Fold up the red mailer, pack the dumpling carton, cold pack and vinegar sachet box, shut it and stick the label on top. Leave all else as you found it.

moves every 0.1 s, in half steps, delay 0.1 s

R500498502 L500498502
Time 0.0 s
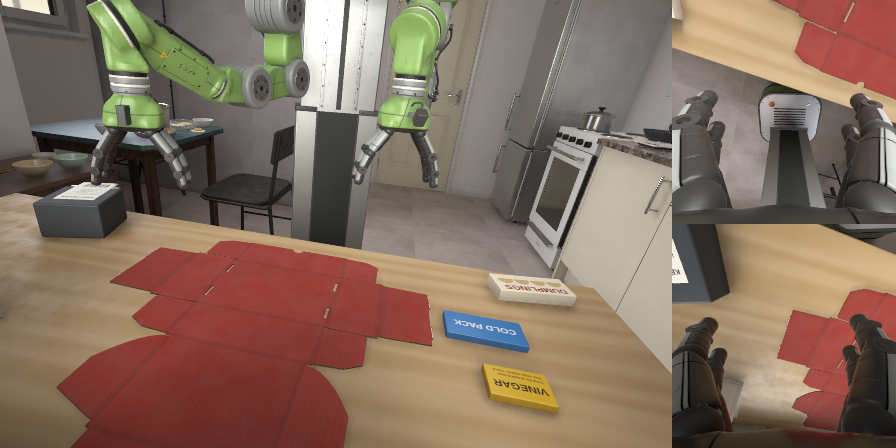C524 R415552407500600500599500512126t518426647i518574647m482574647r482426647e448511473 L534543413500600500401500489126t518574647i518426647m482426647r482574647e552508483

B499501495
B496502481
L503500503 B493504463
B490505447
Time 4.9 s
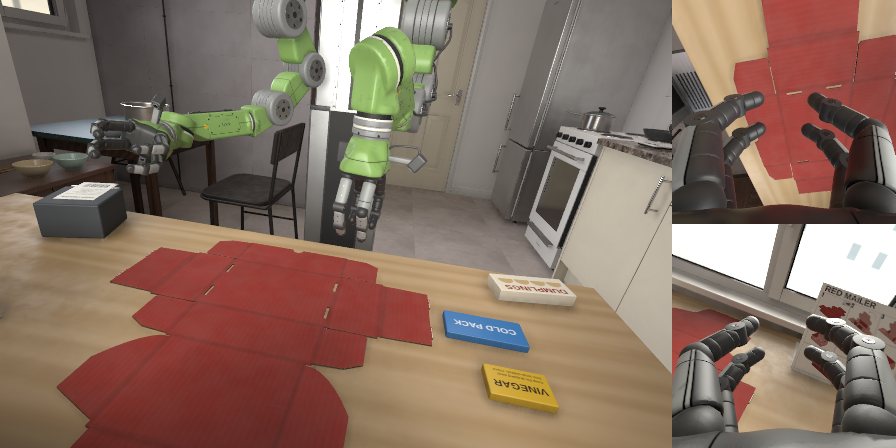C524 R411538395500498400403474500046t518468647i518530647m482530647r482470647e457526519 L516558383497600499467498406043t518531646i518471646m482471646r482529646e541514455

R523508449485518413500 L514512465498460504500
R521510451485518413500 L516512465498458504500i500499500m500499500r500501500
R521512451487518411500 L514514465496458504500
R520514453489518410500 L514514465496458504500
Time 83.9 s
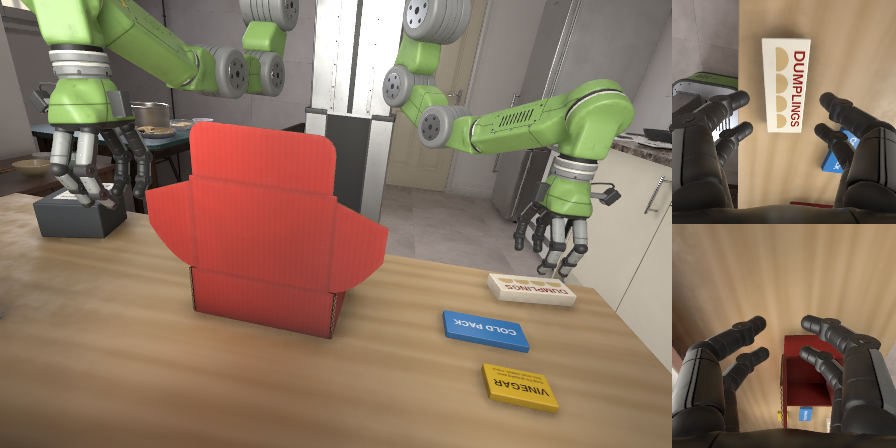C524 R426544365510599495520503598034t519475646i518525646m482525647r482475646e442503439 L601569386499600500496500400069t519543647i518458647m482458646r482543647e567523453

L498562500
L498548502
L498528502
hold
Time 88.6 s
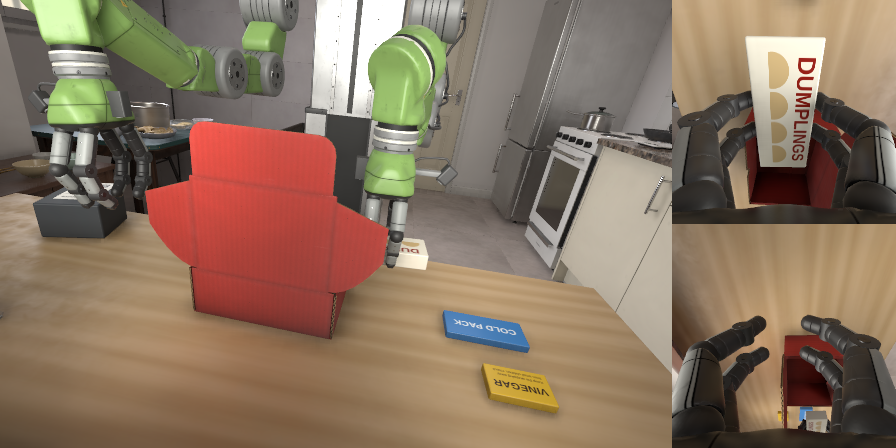C524 R426545365509599495520503598034t519475646i518525646m482525647r482475646e442503439 L519558367500600500487500401052t519534646i518466646m482466646r482534646e544519438

L371498522500506502500
L371498522498506502500
L373498522498506502500
L409498518
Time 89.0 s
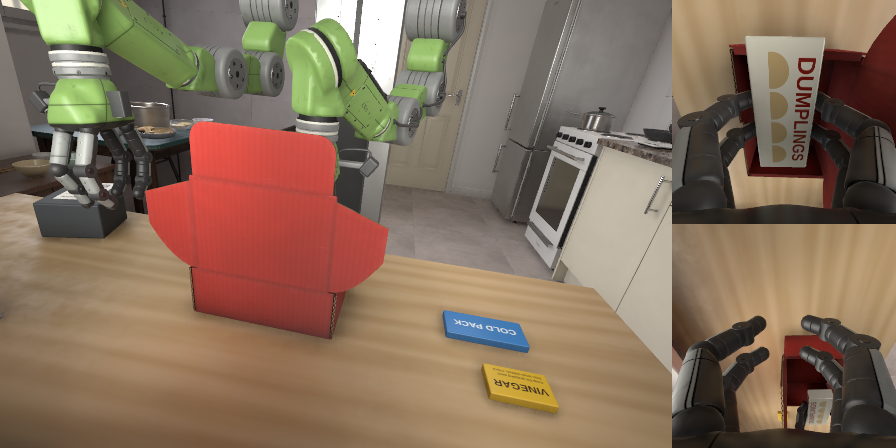C524 R426545365510599495520503598034t519475646i518525646m482525647r482475646e442503439 L493559371500600500482499402052t519534646i518466646m482466646r482534646e533518436

L458498510500502502500
hold
hold
hold
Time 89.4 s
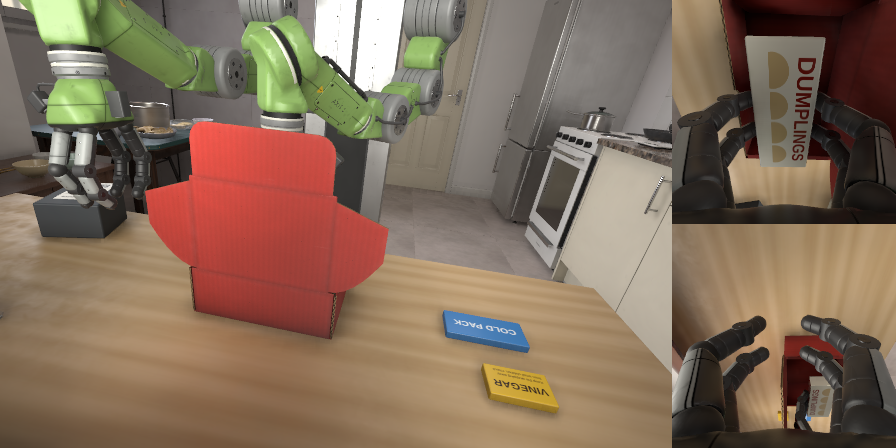C524 R426545365510599495520503598034t519475646i518525646m482525647r482475646e442503439 L484559373499600500481500402052t519534646i518466646m482466646r482534646e527517434

hold
hold
L504498500
hold
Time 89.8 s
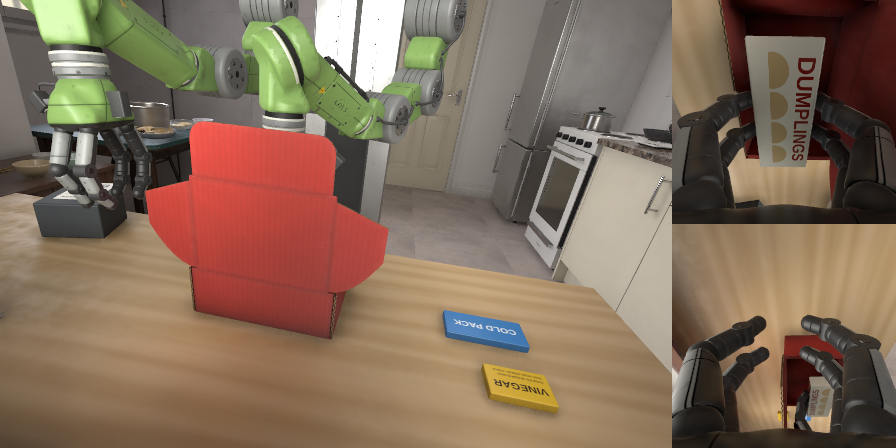C524 R426545365510599495520503598034t519475646i518525646m482525647r482475646e442503439 L484559373499600500481500402052t519534646i518466646m482466646r482534646e527518434

hold
hold
L500528498
L500560494
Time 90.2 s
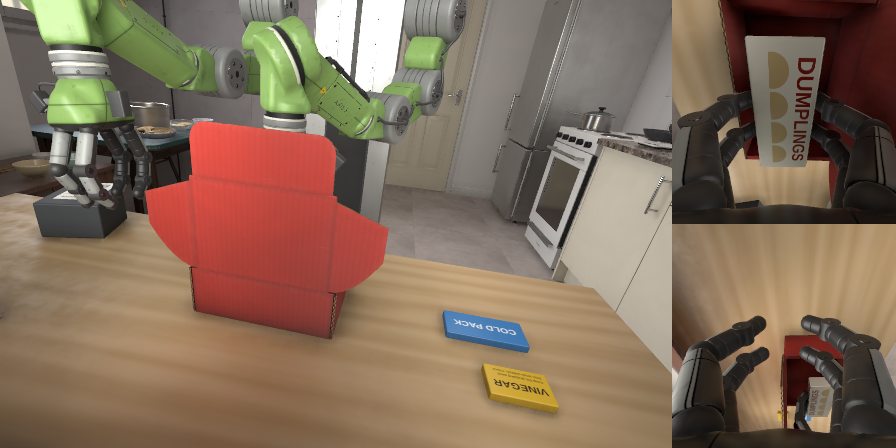C524 R426544365510599495520503598034t519475646i518525646m482525647r482475646e442503439 L484559373499600500481499402052t519534646i518466646m482466646r482534646e527518434

L500576492
L500570492
L500558496
L502546500
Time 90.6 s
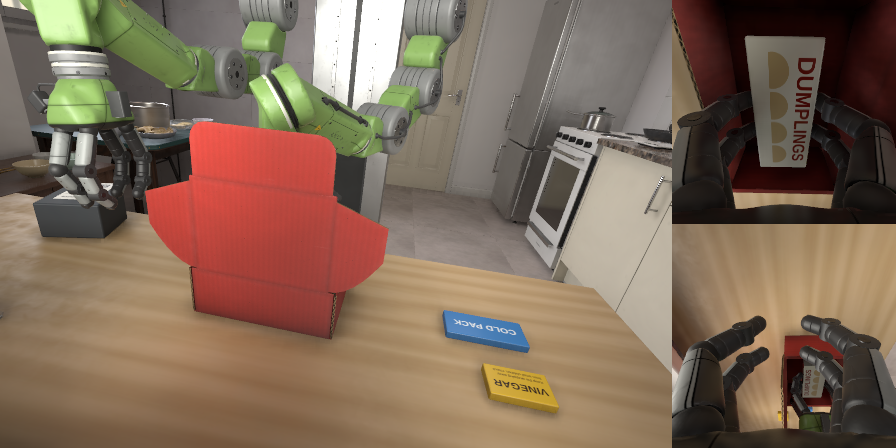C524 R426545365510599495520503598034t519475646i518525646m482525647r482475646e442503439 L484574371500600500481500402052t519534646i518466646m482466646r482534646e527523434

L502538502
L502532502
L500518502
hold
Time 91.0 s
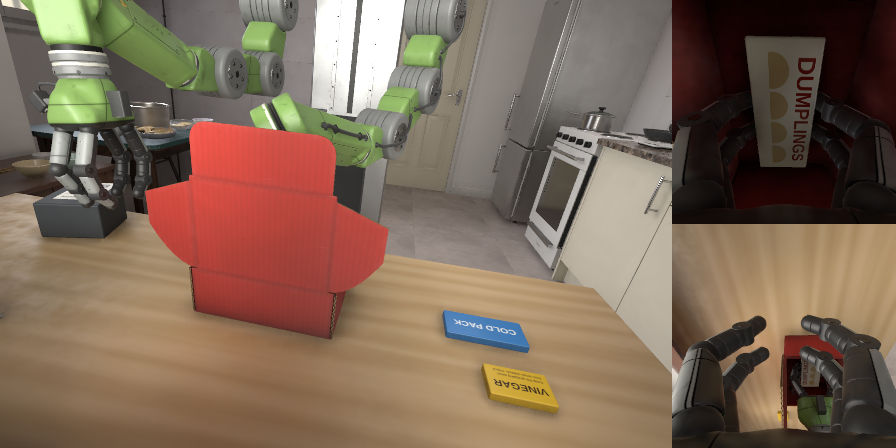C524 R426544365510599495520503598034t519475646i518525646m482525647r482475646e442503439 L484582371499600500481500402052t519534646i518466646m482466646r482534646e528526434

hold
L502498502
Lt500490498i500516496m500516496r500485497
Lt500497499i500506499m500505499r500495499
Lt500501500i500499500m500499500r500501500
Lt500501500i500499500m500499500r500501500
Lt500501500i500498500m500498500r500501500
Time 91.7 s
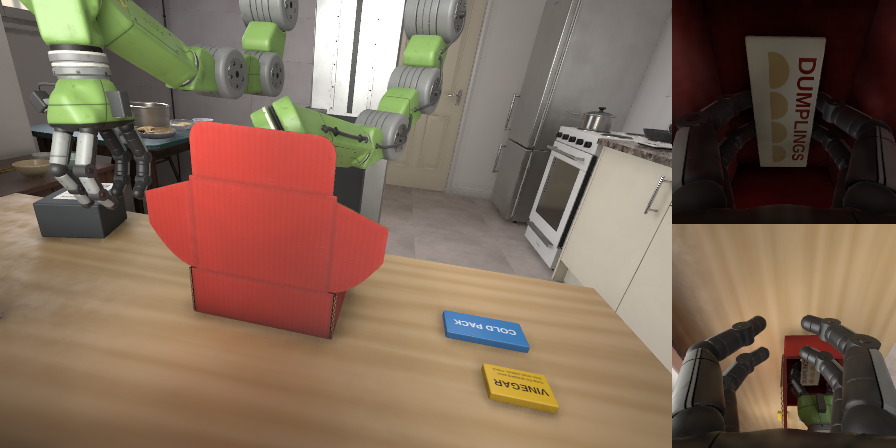C524 R426545365510599495520503598034t519475646i518525646m482525647r482475646e442503439 L484582371499600500481500402055t519536646i518464647m482465646r482536646e528526435

Lt500502500i500498500m500498500r500502500
Lt500505500i500495500m500495500r500505500
hold
Li500497500r500503500
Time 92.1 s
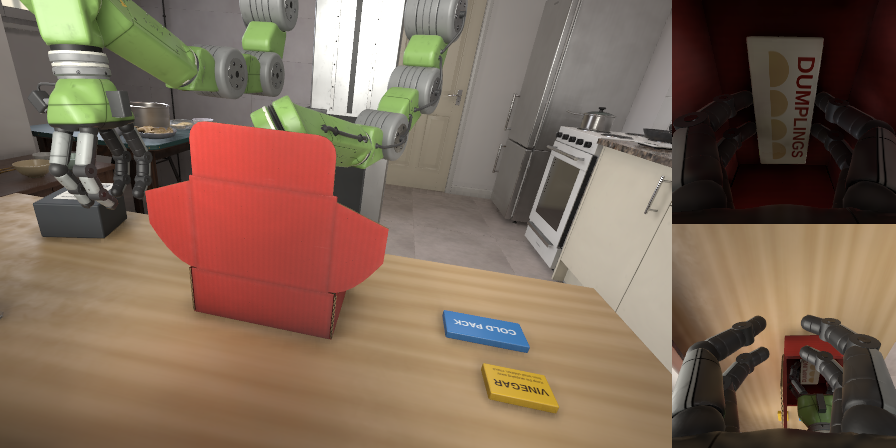C524 R426545365510599495520503598034t519475646i518525646m482525647r482475646e442503439 L484582371499600500481499402062t519539646i518461647m482461646r482539646e528526435

hold
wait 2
L502492502
L502456504
L504418506
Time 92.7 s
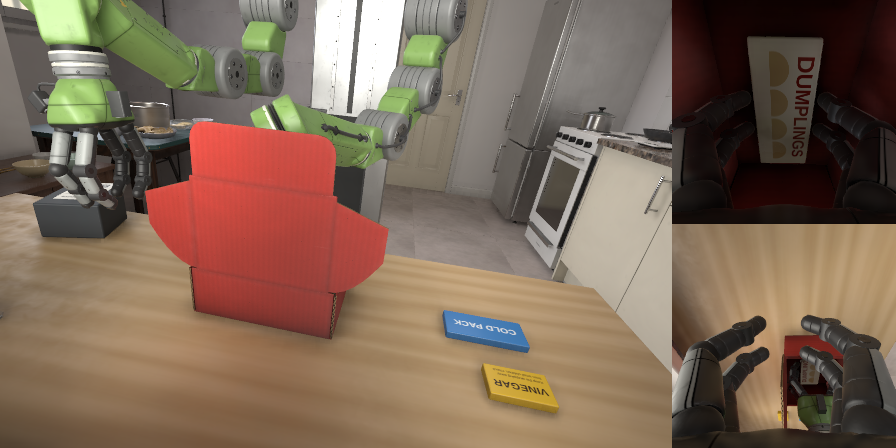C524 R426545365510599495520503598034t519475646i518525646m482525647r482475646e442503439 L484581371499600500481500402066t519541646i518459647m482459646r482541646e528526435

L512396505
L528400505
L568432497
L608470489
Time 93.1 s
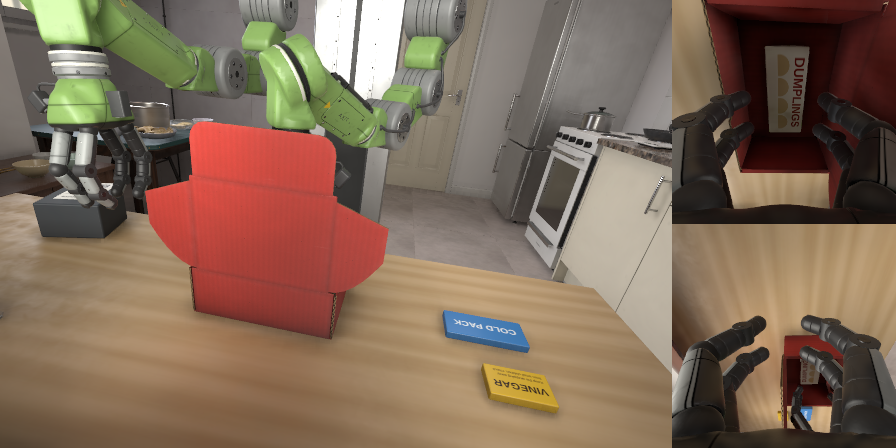C524 R426545365510599495520503598034t519475646i518525646m482525647r482475646e442503439 L487561371498600499481498402066t519541646i518459647m482459646r482541646e529521434

L631494484
L635500482
L637504482
Re500502498 L637504482e552492506
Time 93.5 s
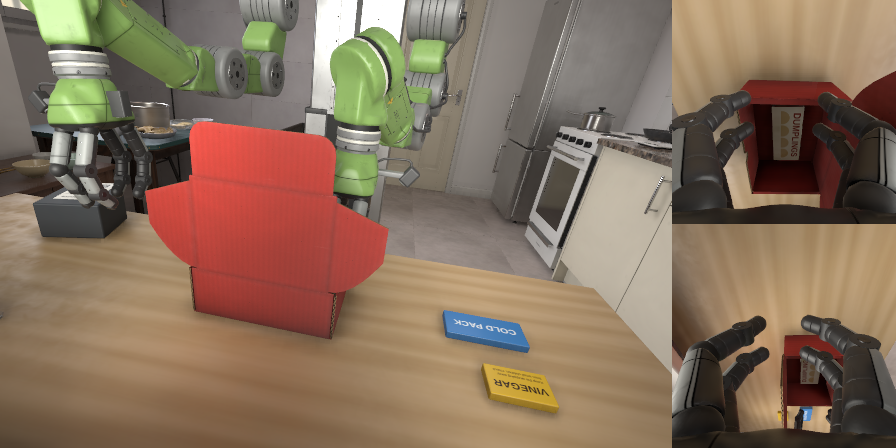C524 R426544365510599495520503598034t519475646i518525646m482525647r482475646e442503439 L513560368498600499481499402066t519541646i518459647m482459646r482541646e539521437

L635504480
L633504478
L633504474
L631502470
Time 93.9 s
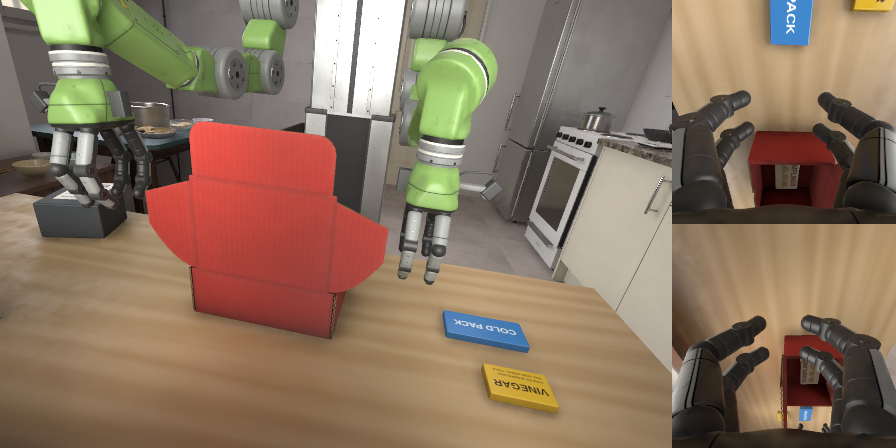C524 R426545365510599495520503598034t519475646i518525646m482525647r482475646e442504439 L540561363498600500481499402066t519541646i518459647m482459646r482541646e550520437

L631502468
L623504470
L579500482
L532500495
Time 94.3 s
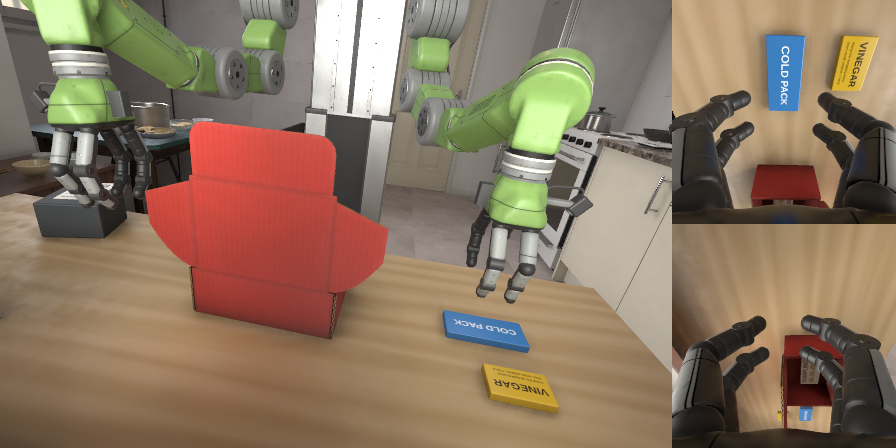C524 R426544365510599495520503598034t519475646i518525646m482525647r482475646e442504439 L566562356498600500481500402066t519541646i518459647m482459646r482541646e559517432

L502498502
hold
hold
hold
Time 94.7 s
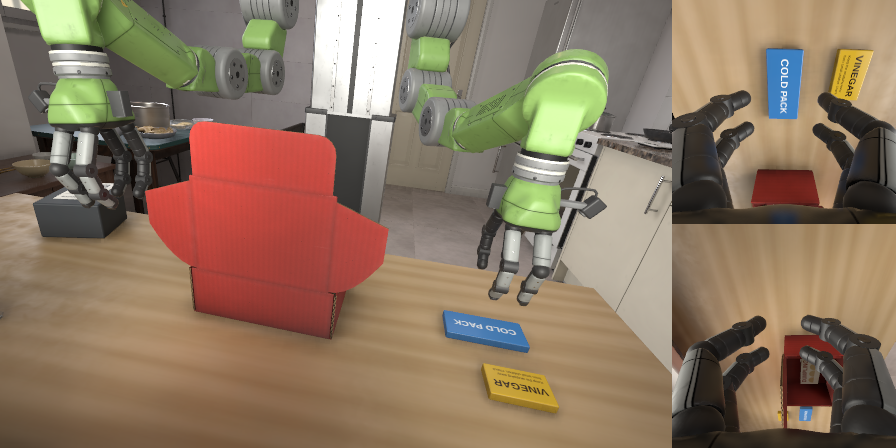C524 R426544365510599495520503598034t519475646i518525646m482525647r482475646e442504439 L567562356499600500481499402066t519541646i518459647m482459646r482541646e560517431

hold
L498498502
hold
hold
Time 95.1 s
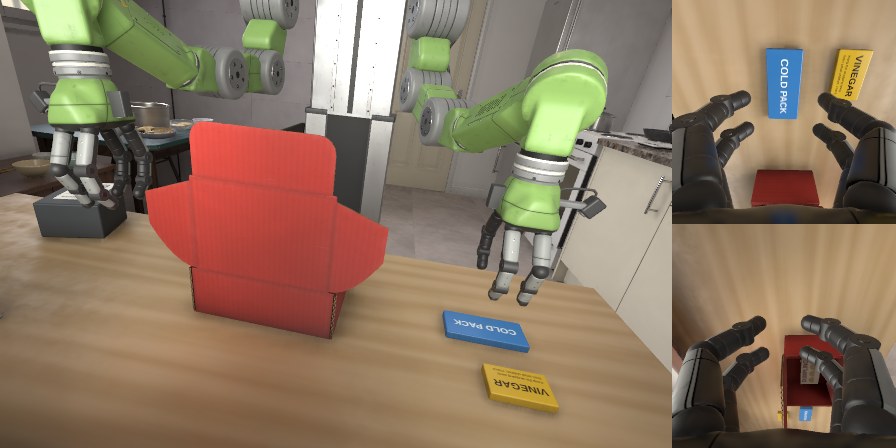C524 R427544365509599495520503598034t519475646i518525646m482525647r482475646e442504439 L567562356499600500481499402066t519541646i518459647m482459646r482541646e560517431

hold
L498538504e498526502
L498574504
L498590504
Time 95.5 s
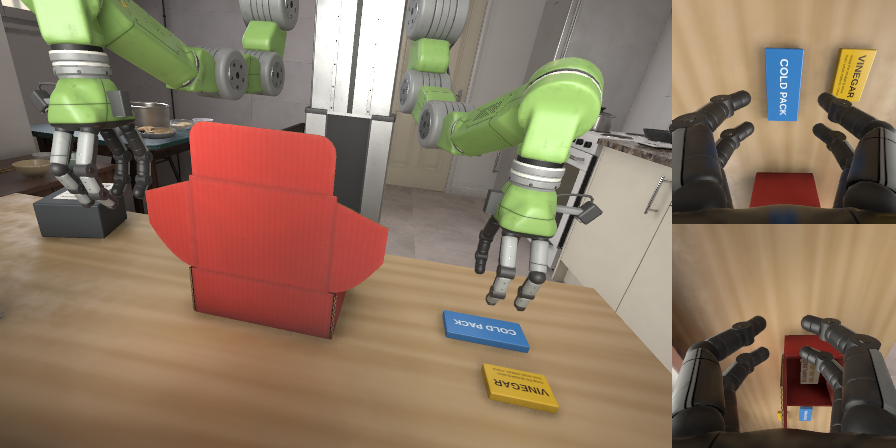C524 R426545365510599495520503598034t519475646i518525646m482525647r482475646e442504439 L567567356499600500481500402066t519541646i518459647m482459646r482541646e560518431

L498574500
L498566504
L498550504
L500528502
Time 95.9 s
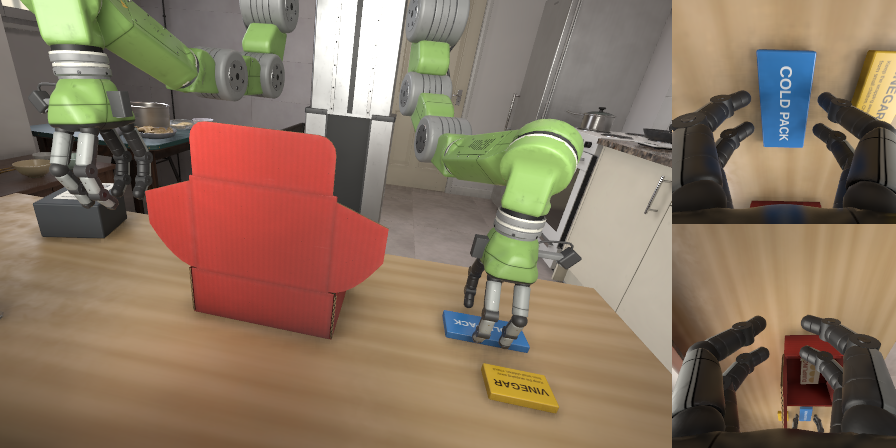C524 R426545365510599495520503598034t519475646i518525646m482525647r482475646e442504439 L566582356499600500481500402066t519541646i518459647m482459646r482541646e560526433

hold
hold
hold
Lt500495500i500505500m500505500r500495500
hold
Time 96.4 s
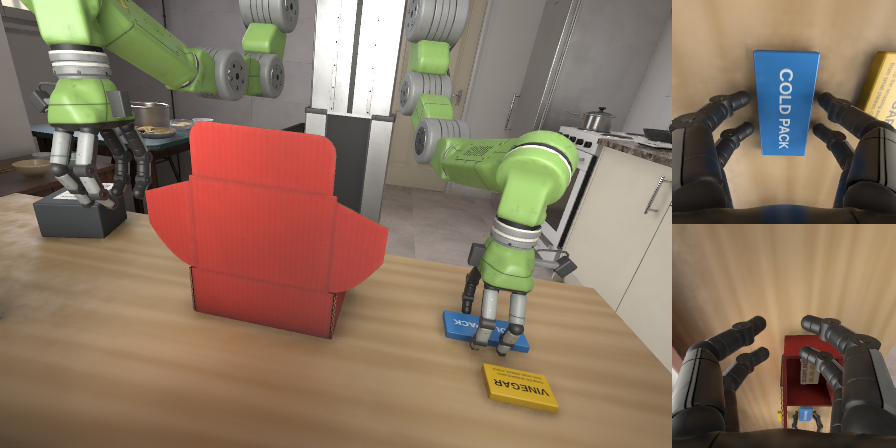C524 R426544365510599495520503598034t519475646i518525646m482525647r482475646e442504439 L566584356499600500481500402066t519541646i518458646m482459646r482541646e560527433

Lt500495500m500505500r500495500
L500502502t500495500i500505500m500505500r500495500
Lt500495500i500505500m500505500r500495500
Lt500495500m500505500r500495500
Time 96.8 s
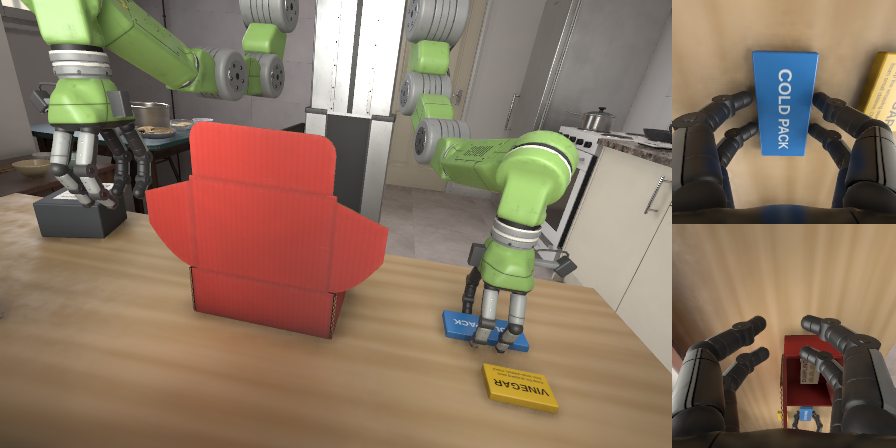C524 R426544365510599495520503598034t519475646i518525646m482525647r482475646e442504439 L566584356499600500481500402057t519534647i518461646m482464646r482535646e560527433

Lt499500500i500505500m500500501r500495500
Lt500501500i500505500r500501500
Lt500497500i500503500m500504500r500497500
Lt500491499i500511499m500512498r500488498
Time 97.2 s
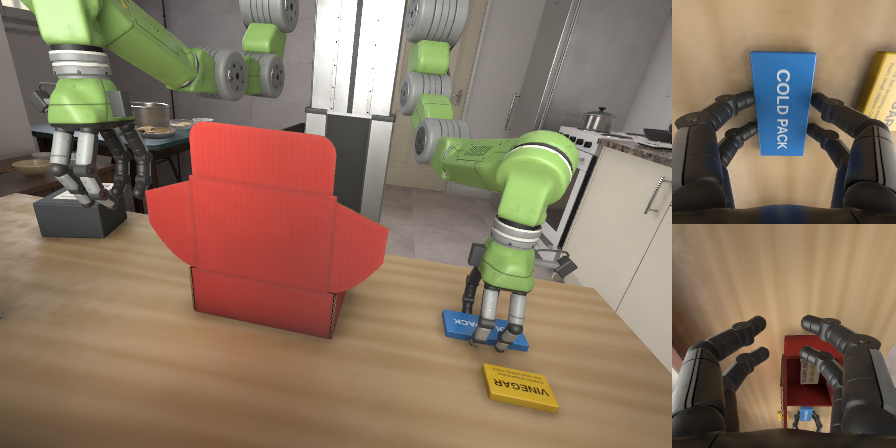C524 R426544365510599495520503598034t519475646i518525646m482525647r482475646e442504439 L566584356499600500481500402053t518533647i518464646m482464647r482533647e560527433

Lt500485496i500518496m500520495r500480495
Lt500485496i500521495m500522495r500479494
Li500522495m500522495
Li500520496m500521495
hold
L500502502498502500500
L500490502
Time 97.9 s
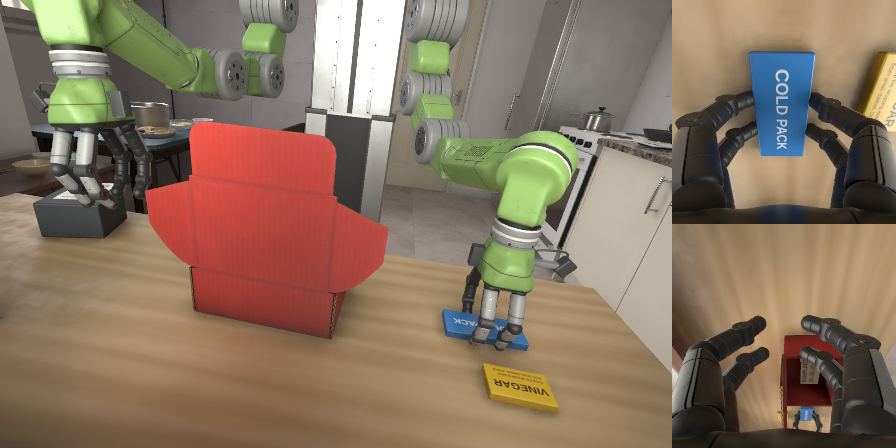C524 R426544365510599495520503598034t519475646i518525646m482525647r482475646e442504439 L566584356499600500481500402049t519530646i518465646m482465646r482531646e560527433

L500468502
L500438500i500521495m500522495
L500410502
L482402507
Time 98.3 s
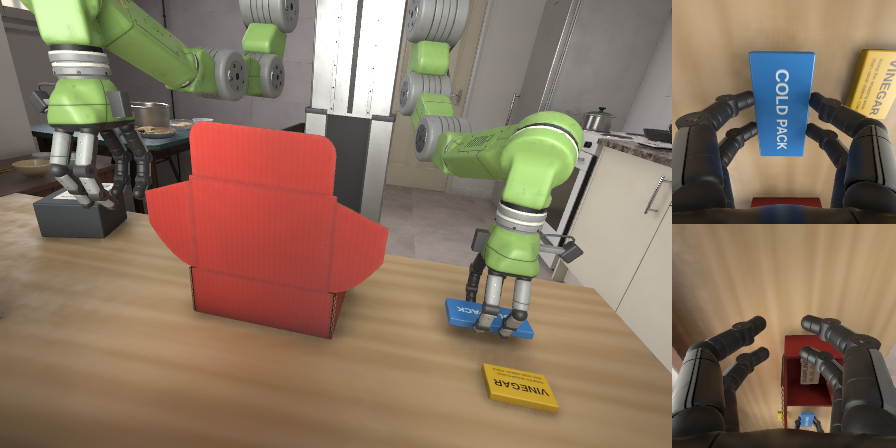C524 R426545364510599495520503598034t519475646i518525646m482525647r482475646e442504439 L566576356499600499480499402049t519530646i518465646m482465646r482531646e560526433

L453408516
L419436524502498500500
L395464529
L381486532
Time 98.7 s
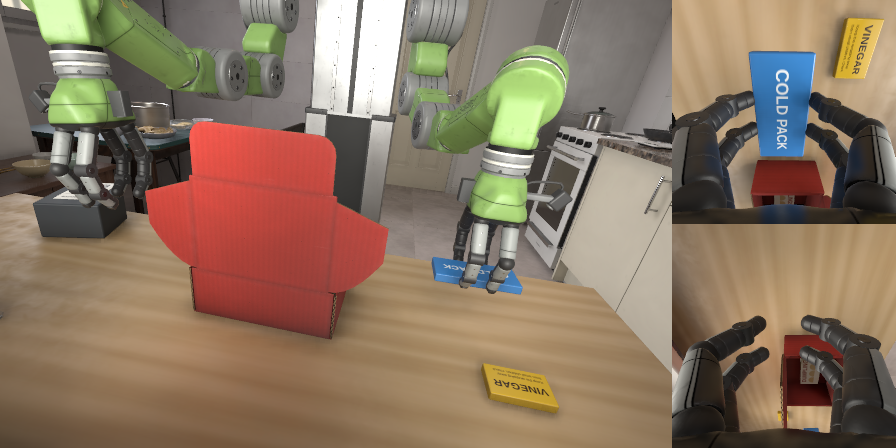C524 R426544365509599495520503598034t519475646i518525646m482525647r482475646e442504439 L555561359499600499481498402049t519530646i518465646m482465646r482531646e557520434

L377494532
L377496528
L379498526
L379498524e458496498
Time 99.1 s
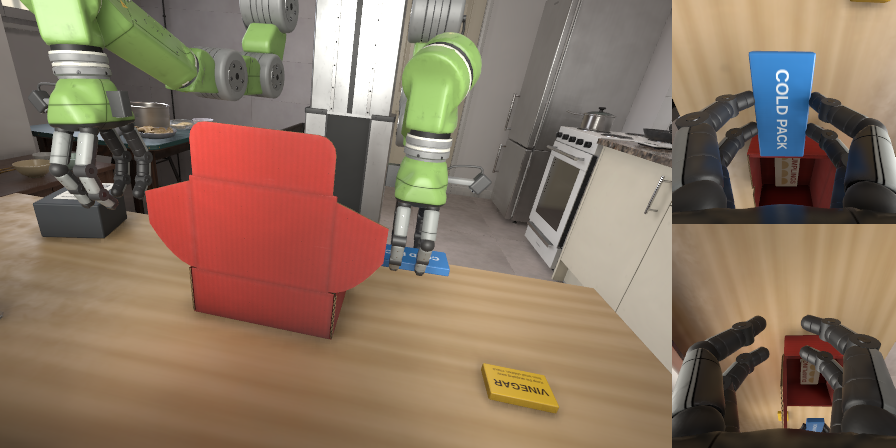C524 R426544365510599495520503598034t519475646i518525646m482525647r482475646e442504439 L530560365500600499481499402049t519530646i518465646m482465646r482531646e548520438

L379498524e456494496
L381500522e454492494
L381500522e449494490
L381496520
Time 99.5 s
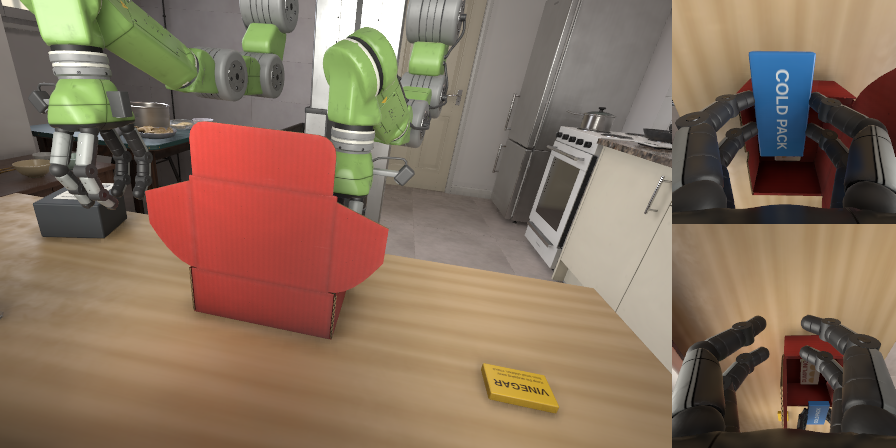C524 R426545365510599495520503598034t519475646i518525646m482525647r482475646e442504439 L506560369500600499481500402049t519530646i518465646m482465646r482531646e539519437

L381498522
L407496516
L454498510
hold
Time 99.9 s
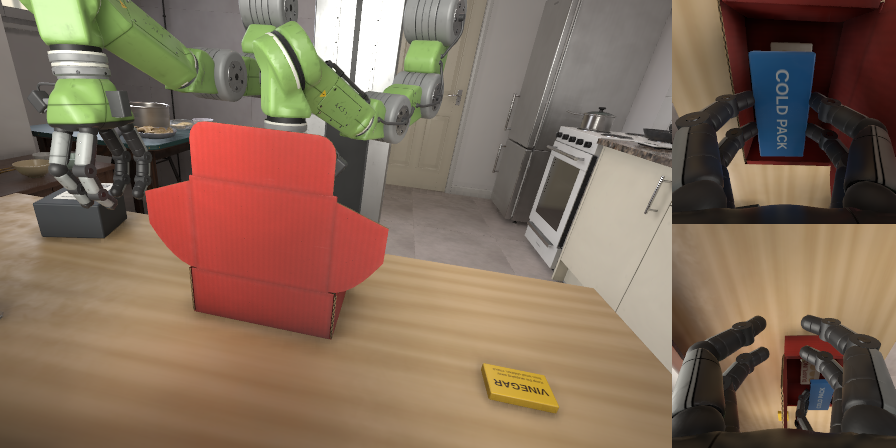C524 R426545365510599495520503598034t519475646i518525646m482525647r482475646e442504439 L484560373500600500481500402049t519530646i518465646m482465646r482531646e528517435

L504498502
hold
L504516498
L502546490
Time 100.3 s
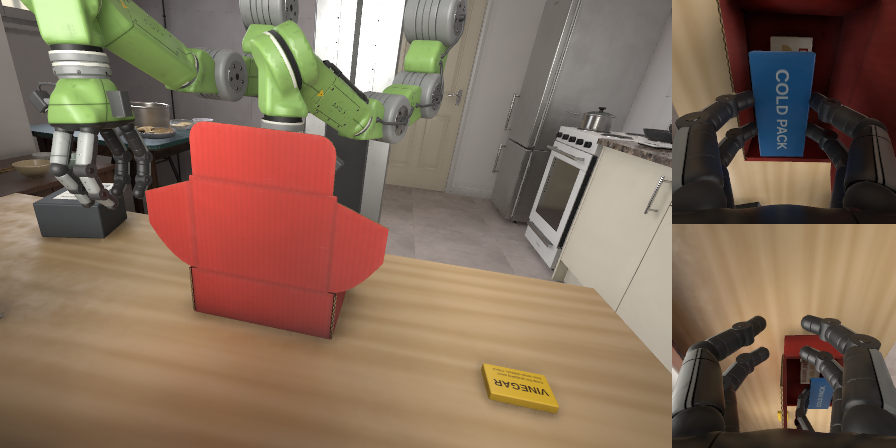C524 R426544365510599495520503598034t519475646i518525646m482525647r482475646e442504439 L484560373499600499481499402049t519530646i518465646m482465646r482531646e527518435

L501564488
L502560492
L502550498498502502500
L502542500
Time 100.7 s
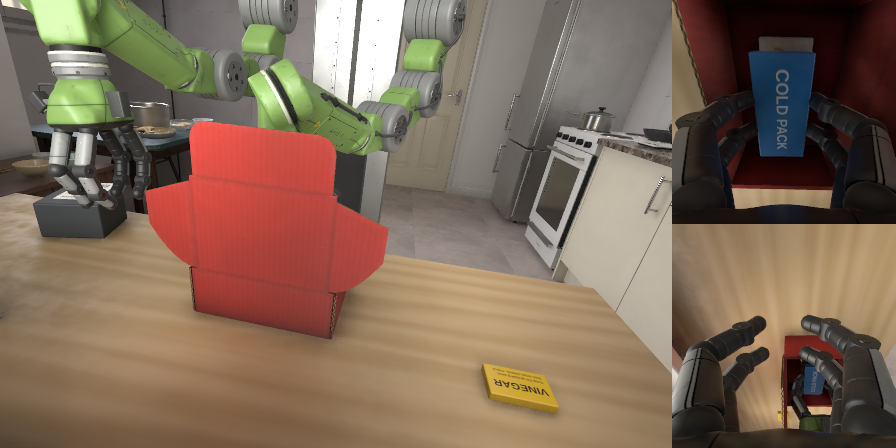C524 R426545364510599495520503598034t519475646i518525646m482525647r482475646e442504439 L484572371500600500481500402049t519530646i518465646m482465646r482531646e527522434

L502528502
L502512502
hold
hold
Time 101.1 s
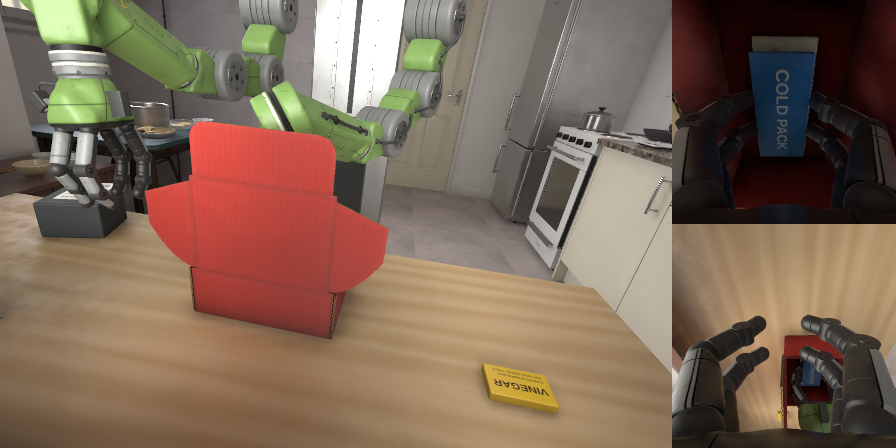C524 R426545365510599495520503598034t519475646i518525646m482525647r482475646e442504439 L484577371499600499480499402049t519530646i518465646m482465646r482531646e528525435

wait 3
L502496502
L504496502
hold
hold
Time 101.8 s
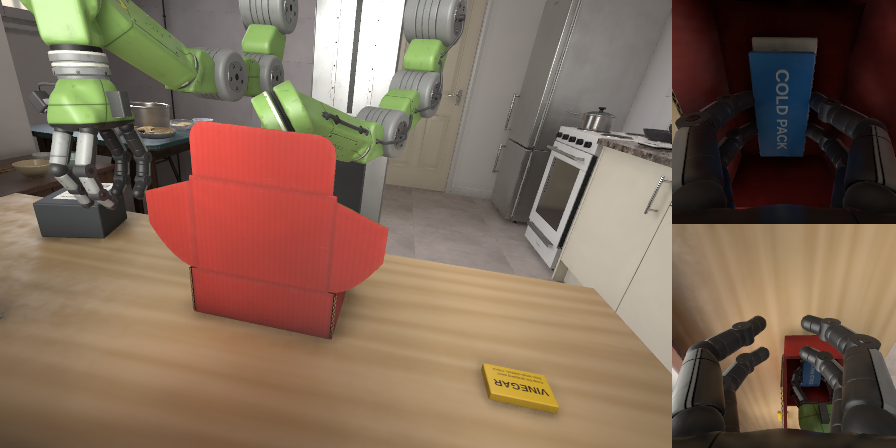C524 R426545365510599495520503598034t519475646i518525646m482525647r482475646e442504439 L484577371499600499480499402049t519530646i518465646m482465646r482531646e528525435

hold
Lt500493498i500511498m500511498r500490498
L500500502t500499500i500501500m500501500r500499500
Lt500501500i500499500m500499500r500501500
Lt500501500i500498500m500498500r500501500
Lt500502500i500498500m500498500r500502500
Lt500502500i500498500m500498500r500502500
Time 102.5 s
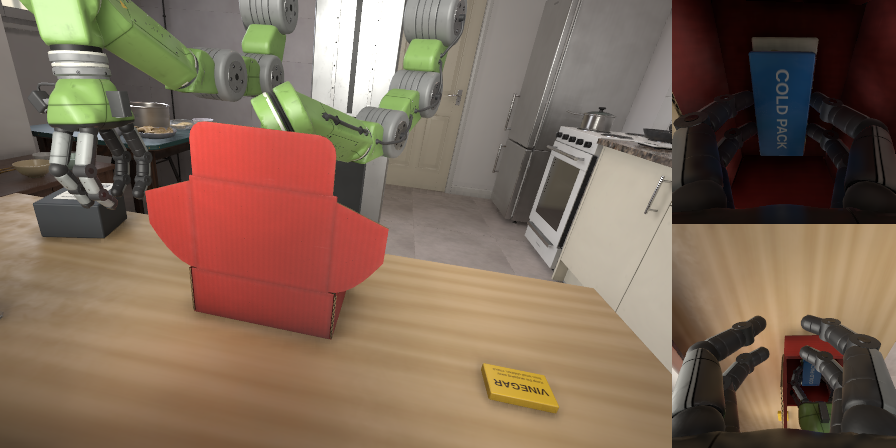C524 R426545365510599495520503598034t519475646i518525646m482525647r482475646e442504439 L484577371499600499480499402054t519533647i518463646m482463646r482533646e528525435

Lt500507500i500495500m500495500r500506500
L502498502t500506500i500497500m500497500
Li500499500m500499500
Li500501500m500501500
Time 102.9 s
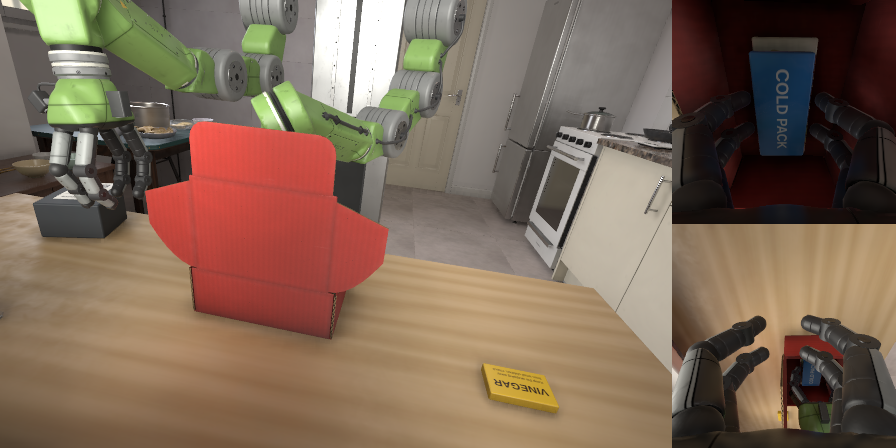C524 R426545365510599495520503598034t519475646i518525646m482525647r482475646e442504439 L484577371499600499480499402064t519539647i518459646m482459646r482538646e528525435

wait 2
L502478504
L504440506
L516414505
L538412502
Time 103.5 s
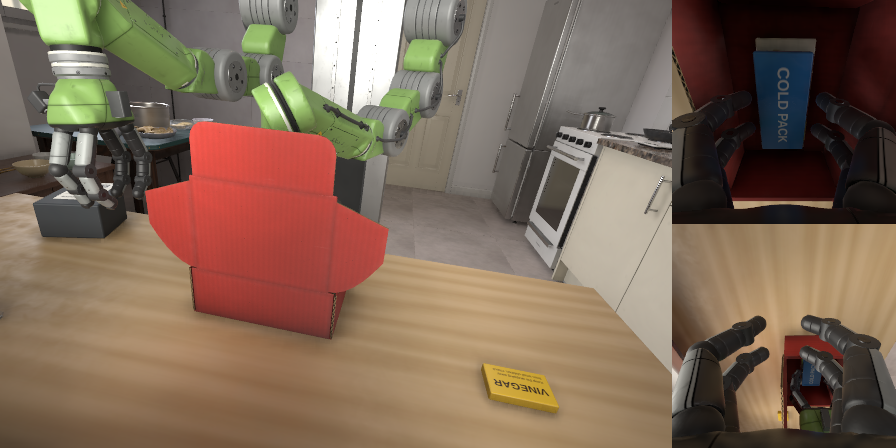C524 R426545365510599495520503598034t519475646i518525646m482525647r482475646e442504439 L484572371499600499480499402063t519539647i518460646m482460646r482539646e528523435

L568438497
L600470489
L621496484
L627502484
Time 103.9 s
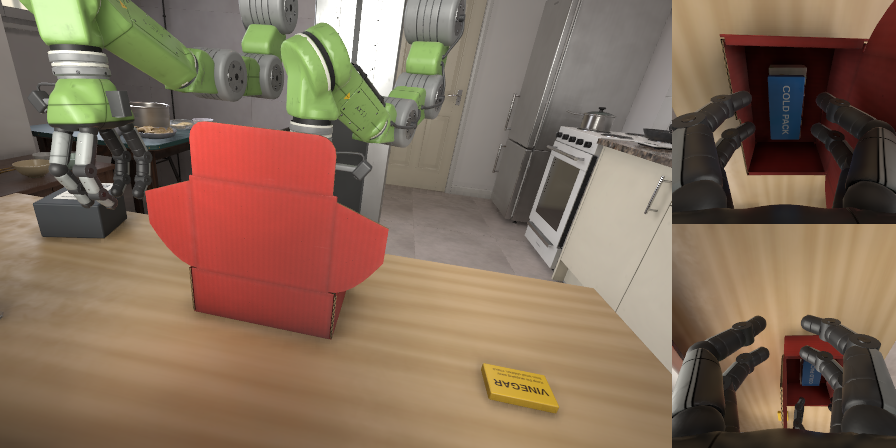C524 R426545365510599495520503598034t519475646i518525646m482525647r482475646e442504439 L496559370498600498480498402063t519539647i518460646m482460646r482539646e534519436

L627504482502502498500
L625502478
L623502470
L618502458
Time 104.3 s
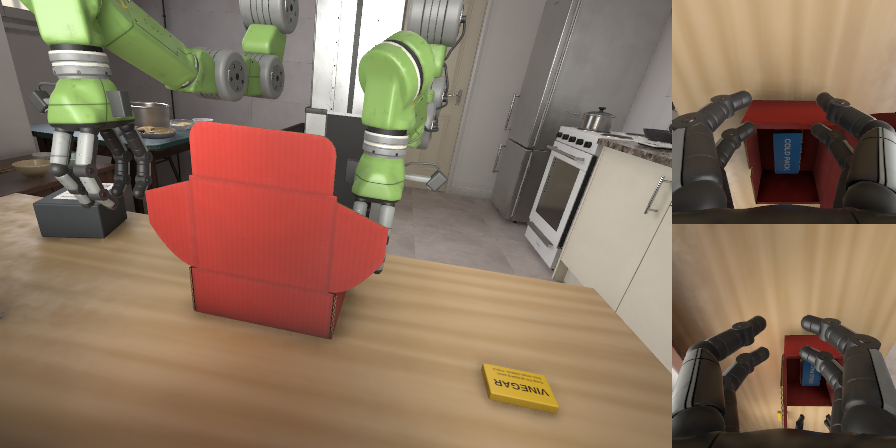C524 R426544365510599495520503598034t519475646i518525646m482525647r482475646e442504439 L522560366498600499479499402063t519539647i518460646m482460646r482539646e544520437

L609502443
L603504431
L596502419
L590500414498502498500
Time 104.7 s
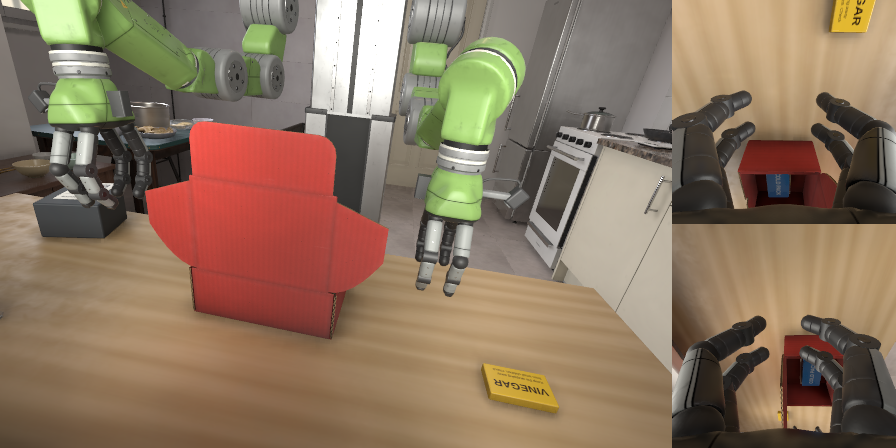C524 R426544365510599495520503598034t519475646i518525646m482525647r482475646e442505439 L545561355499600500479500402063t519539647i518460646m482460646r482539646e552517430

L588498412
L588500412
L569498431
L534496466
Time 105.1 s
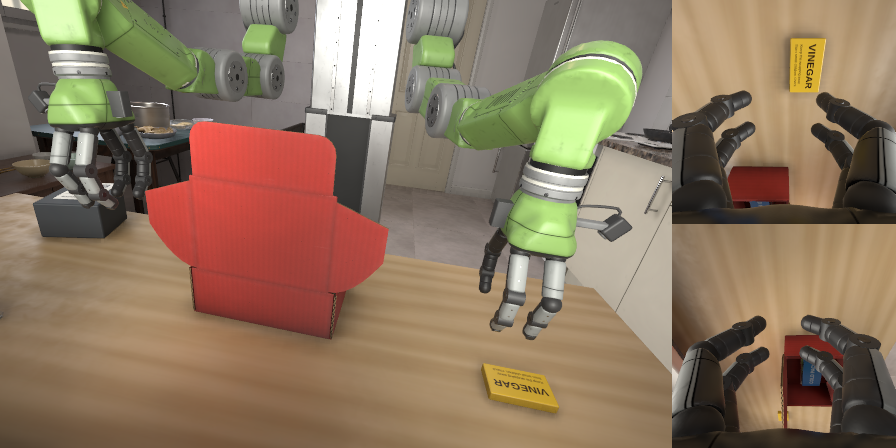C524 R426544365510599495520503598034t519475646i518525646m482525647r482475646e442505439 L563562337499600501478501402063t519539647i518460646m482460646r482539646e559509413

hold
hold
L496496502
hold
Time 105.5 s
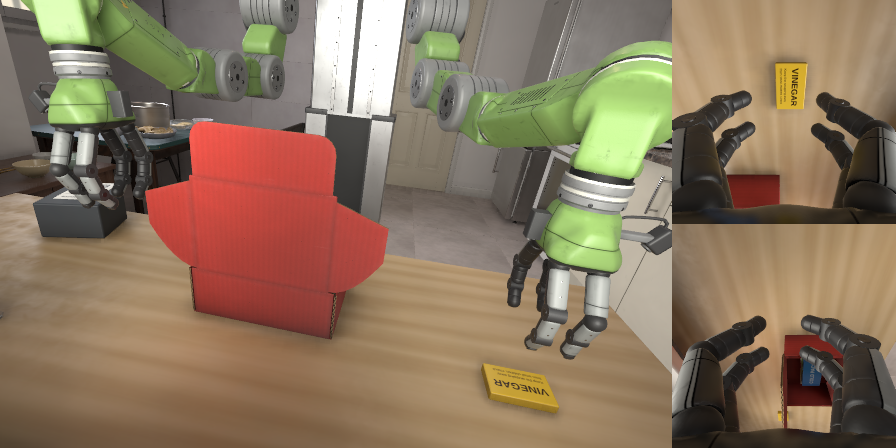C524 R427544365509599495520503598034t519475646i518525646m482525647r482475646e442505439 L568561332499600500479500402063t519539647i518460646m482460646r482539646e562506409

hold
L500500502
hold
L498500504
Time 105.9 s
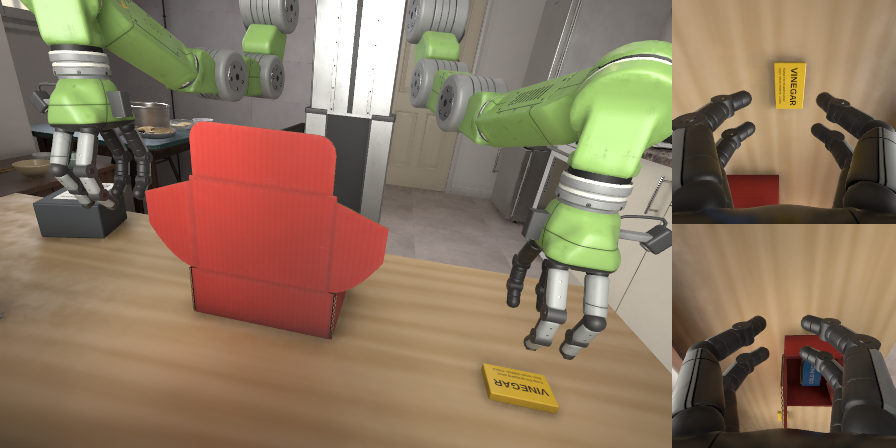C524 R426545364510599495520503598034t519475646i518525646m482525647r482475646e442504439 L568562332499600499479499402063t519539647i518460646m482460646r482539646e561506409

hold
hold
hold
L500536496
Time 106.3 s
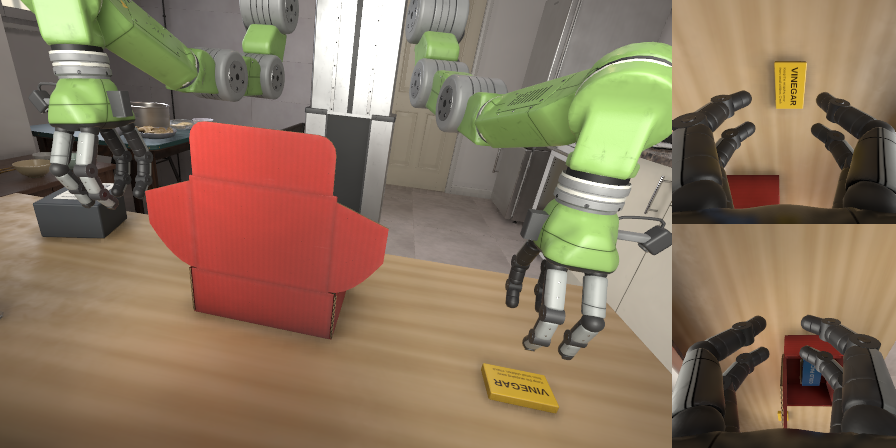C524 R426544365510599495520503598034t519475646i518525646m482525647r482475646e442504439 L567562332499600499479499402063t519539647i518460646m482460646r482539646e561507410

L500572490500498500500
L498588492500496500500
L498576494
L498566498
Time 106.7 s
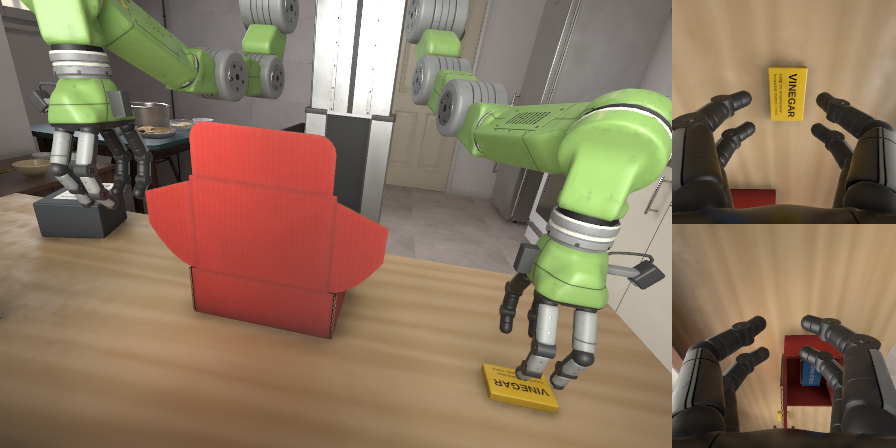C524 R426544365509599495520503598034t519475646i518525646m482525647r482475646e442505439 L567573330499600500480500402063t519539647i518460646m482460646r482539646e561509408

L500550502
L500528504
hold
hold
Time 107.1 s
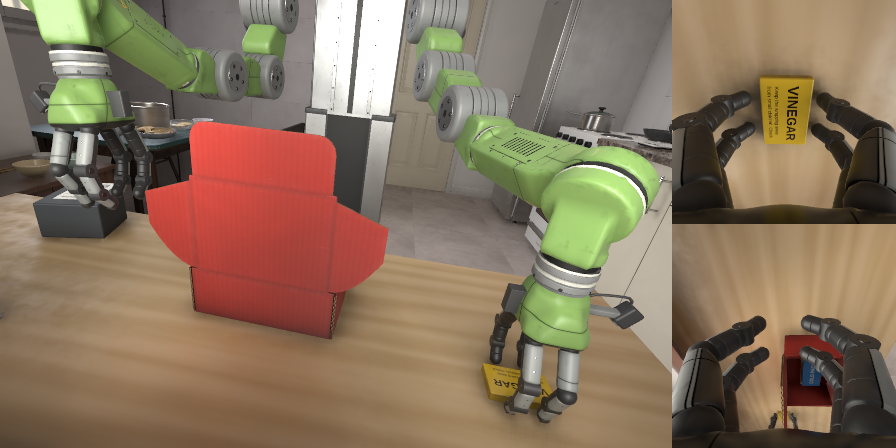C524 R426544365509599495520503598034t519475646i518525646m482525647r482475646e442505439 L567584330499600500480500402063t519539647i518460646m482460646r482539646e561511407

hold
Lt500497500i500503500m500503500r500497500
L498500502t500495500i500505500m500505500r500495500
Lt500495500
L500500502t500495500i500505500m500505500r500495500
